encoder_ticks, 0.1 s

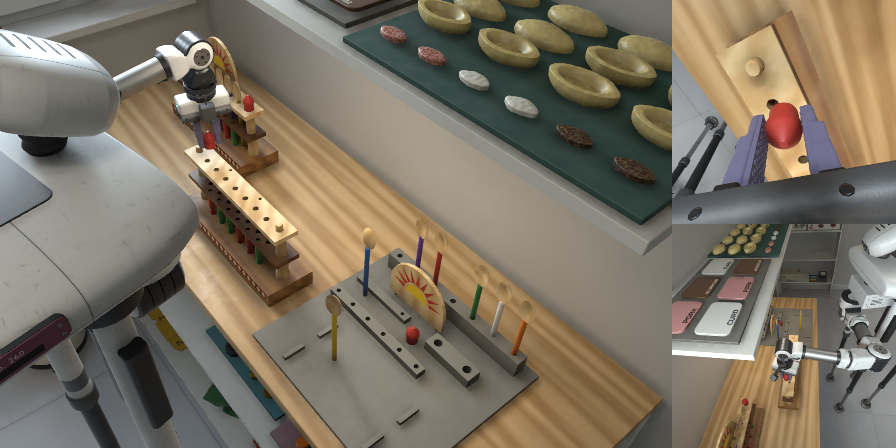R joints -89 99 79 99 79 99 102, 636 311 239, 0 -1 -100, 91 -41 0, 29. Torso joints 676. Base. Camera -81 -675 1101, 55 47 -69, 65 -76 0
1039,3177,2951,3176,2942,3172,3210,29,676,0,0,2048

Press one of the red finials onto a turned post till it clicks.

1034,3167,2963,3126,2966,3169,3292,0,676,0,0,2048
